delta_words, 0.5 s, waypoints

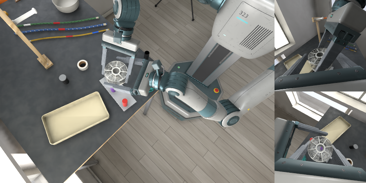R -63 621 305, -18 86 -48, -94 0 35, 92. L -70 611 316, -89 30 33, 35 1 94, 115. Camera 796, 4 93 35, 100 -4 0

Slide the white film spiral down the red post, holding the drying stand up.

R right 0 close 10 L right 1 up 1 tipaway 0 close 10
